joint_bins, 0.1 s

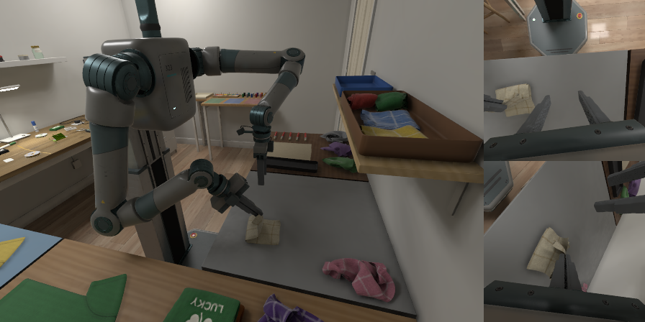R joints -14 13 -9 137 -160 79 -100, 442 -154 842, 57 34 -75, 65 38 66, 2. L joints 89 15 -120 121 -108 65 -66, 420 32 875, 0 0 -100, -8 100 0, 70. Torso joints 793. Camera 591 -769 1377, -27 85 -46, 96 28 -5

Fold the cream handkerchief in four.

134 133 120 126 125 129 139 4 128 128 128 128 128 128 128 140 128
